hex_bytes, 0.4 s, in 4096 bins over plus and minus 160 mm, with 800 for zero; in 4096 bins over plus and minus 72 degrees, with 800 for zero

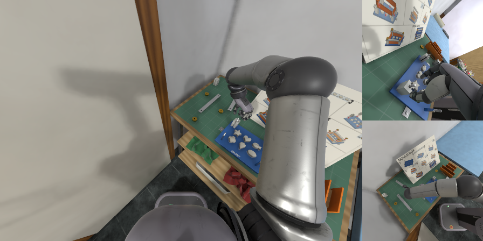R 290 470 364, -1 100 -1, 67 0 -74, 25, tips 12 13 105, 12 65 105, 5 37 64, -8 34 56. Base. Head 0 54. Camera 1350, 0 81 58, 100 0 0

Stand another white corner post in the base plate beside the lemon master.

7FB8007AE800800800AE6800800800800800800800800800800800800800800800800800
